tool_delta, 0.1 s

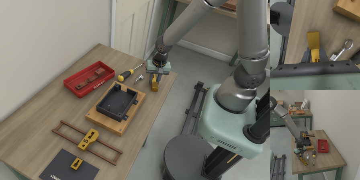R 177 652 701, 0 100 0, -100 0 -1, 26. Camera 665, 9 72 69, 99 -12 0

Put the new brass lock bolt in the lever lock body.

R501502488500500494474
